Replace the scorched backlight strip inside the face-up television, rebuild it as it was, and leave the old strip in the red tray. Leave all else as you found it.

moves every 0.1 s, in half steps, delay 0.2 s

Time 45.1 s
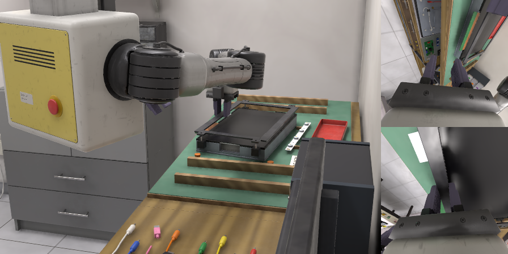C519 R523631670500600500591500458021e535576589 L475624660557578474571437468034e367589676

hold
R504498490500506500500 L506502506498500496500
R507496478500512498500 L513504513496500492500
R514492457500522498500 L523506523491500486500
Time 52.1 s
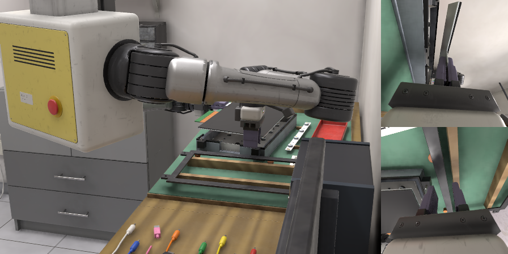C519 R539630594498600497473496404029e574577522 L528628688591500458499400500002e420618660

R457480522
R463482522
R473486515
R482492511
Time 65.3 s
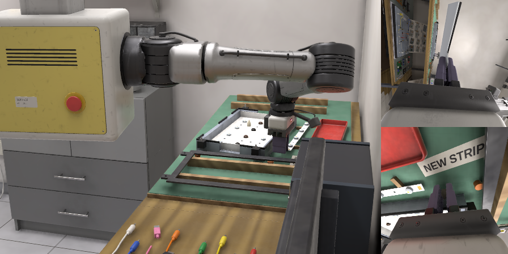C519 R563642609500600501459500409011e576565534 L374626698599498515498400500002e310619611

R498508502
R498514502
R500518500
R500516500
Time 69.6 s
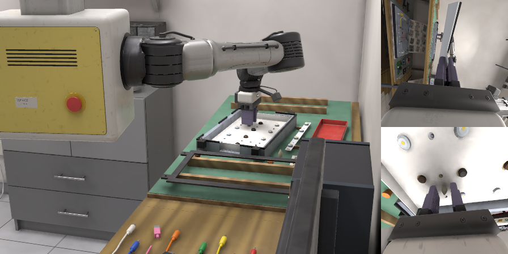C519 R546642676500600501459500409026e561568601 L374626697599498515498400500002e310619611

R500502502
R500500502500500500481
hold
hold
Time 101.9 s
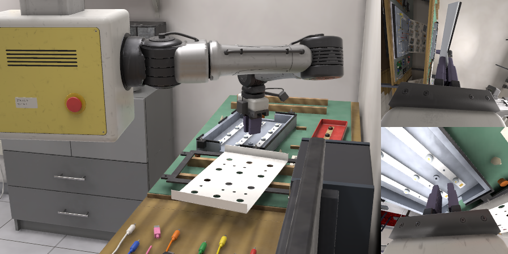C519 R544634629500600501543501410016e577564559 L374626698599498515498400500002e310619611

R498490450498538500500
R498490448498538500500
R498490448500538500500
R498494448500538500500
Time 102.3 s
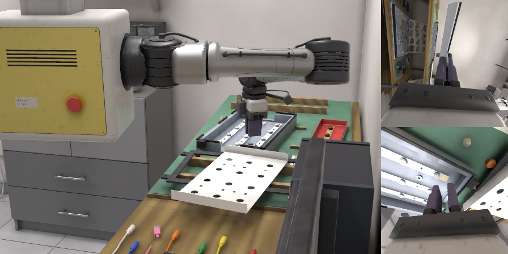C519 R544631618500600500516500401016e577565548 L374626697599498515498400500002e310619611

R498498448500538500500
R498498450500538500500
R498498450500536500500
R498500452500536502500
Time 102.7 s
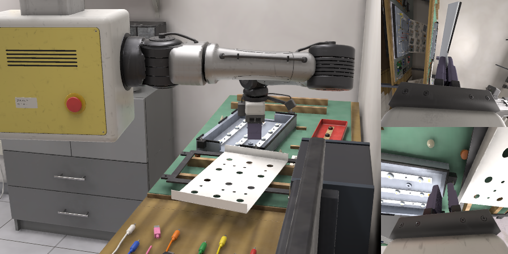C519 R543630607500600501487501401016e576565535 L374626697599498515498400500002e310619611

R498500454500534502500
R499500466498526500500e488508462
R499500478498516500500e493508474
R500500492500508500500
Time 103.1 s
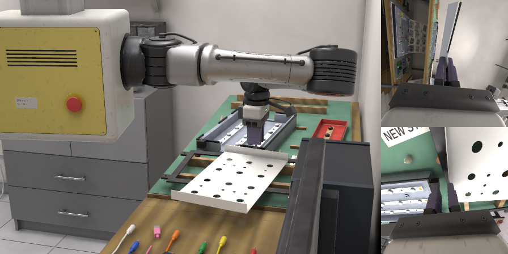C519 R543630596500600501462501407016e574565524 L374626697599498515498400500002e310619611

hold
hold
hold
R500504502
R500510500
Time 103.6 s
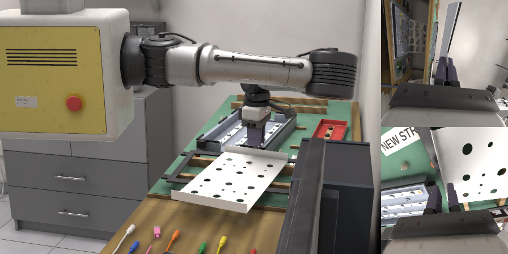C519 R543630594500600500457500410016e573566520 L374626697599498515498400500002e310619611

R500518500
R500524500
R500526502
R500526502500498500491
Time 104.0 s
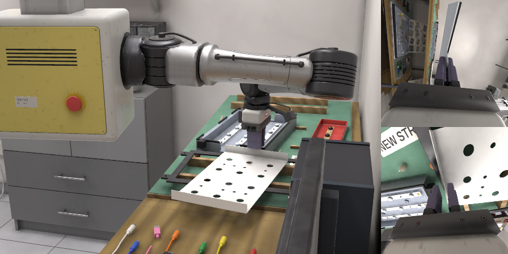C519 R543633594500600500457500410016e573566521 L374626697599498515498400500002e310619611

R500520500
R500512500502500500500
R500506500
hold
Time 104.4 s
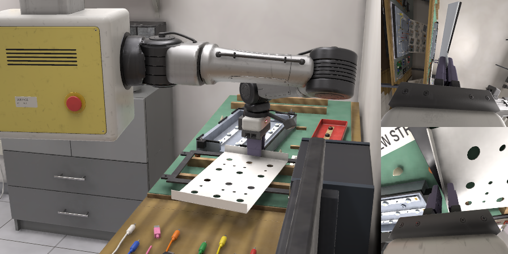C519 R543638594500600500458500409012e574565523 L374626698599498515498400500002e310619611

hold
R500500502500500500495
hold
hold
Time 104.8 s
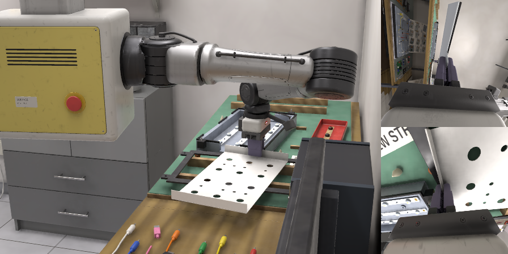C519 R543638594500600501458501409001e574565523 L374626698599498515498400500002e310619611

R500496500
R500490500
R500478500
R500470502
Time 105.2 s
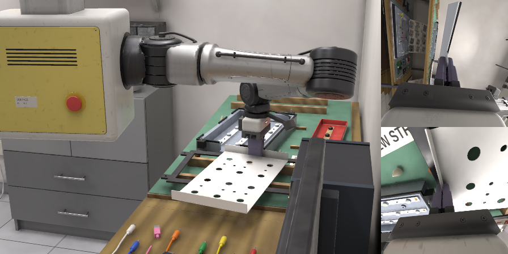C519 R543638594500600501458501409001e574565523 L374626698599498515498400500002e310619611

R500472502
R500478500
R498488500
hold
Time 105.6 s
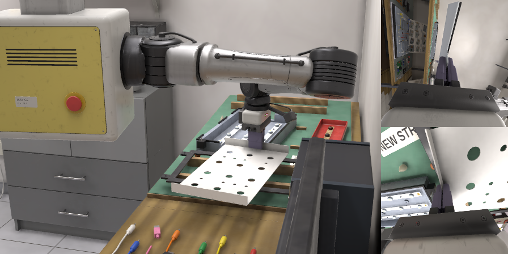C519 R543632594500600501458501409001e573565521 L374626698599498515498400500002e310619611

hold
hold
R505494514
R507490532
R513486560
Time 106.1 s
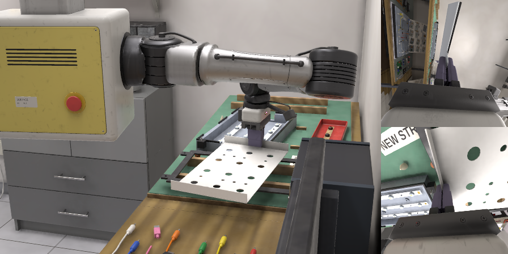C519 R543631594500600501458501409001e573565521 L374626698599498515498400500002e310619611

R516486583
R518488597
R520492601
R520494601
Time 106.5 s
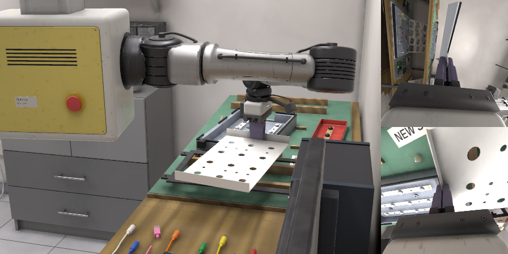C519 R545629606500600501458501409001e576565532 L374626697599498515498400500002e310619611

R520494603
R520494603500500500500e496490596
R520498603e490486597 Le502500500
R520500603
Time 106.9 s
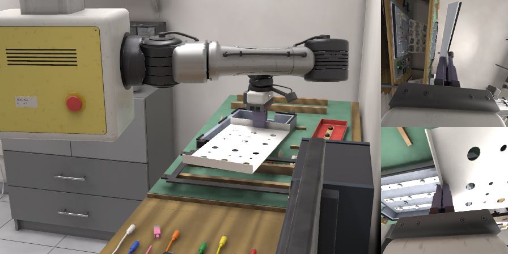C519 R550627628500600500458500409001e577564553 L374626697599498515498400500002e310619611

R520502601
R520502603
R520502603
R520502603500498500500e464500594
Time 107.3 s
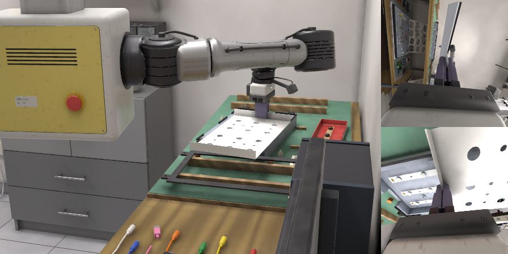C519 R554627650500600500458500409001e574562573 L374626697599498515498400500002e310619611

R520504601e456500594
R522504603e446508598
R522508599e440516593
R518516589e434522591
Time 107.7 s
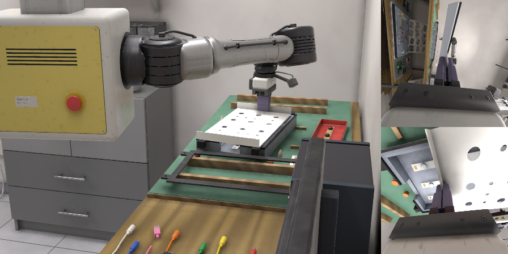C519 R558628672499600500459500409001e566562593 L374626697599498515498400500002e310619611

R515522573
R510524546
R507522520
R506512504
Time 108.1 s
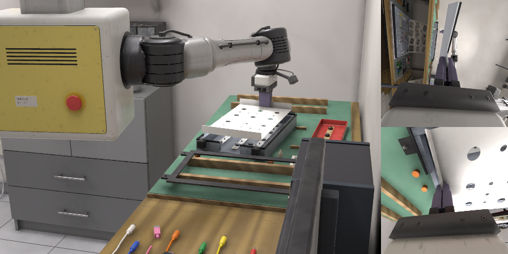C519 R562631691499600500459500409001e552566612 L374626698599498515498400500002e310618612

hold
hold
hold
R500500500
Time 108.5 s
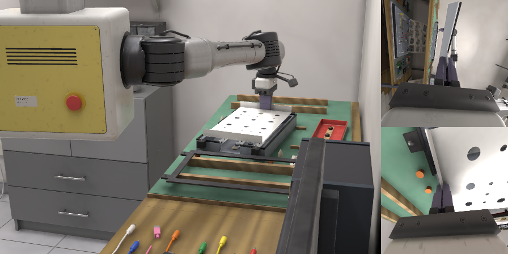C519 R562634694500600500459500409001e548569615 L374626697599498515498400500002e310619611

R500502500
R500504502
R500508502
R500514500
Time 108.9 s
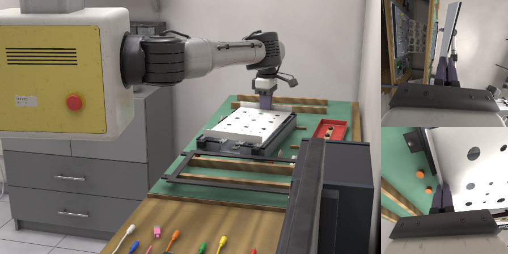C519 R562634694500600500459500409001e548569615 L374626697599498515498400500002e310619611

R500520500498500500500
R500524500
R498528500
R498526500
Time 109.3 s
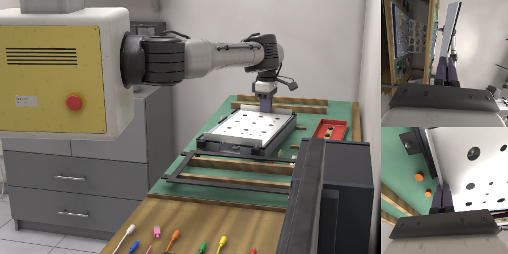C519 R563637694500600500459500409001e547571616 L374626697599498515498400500002e310619612

R500520500
R502514500
R500508502
hold
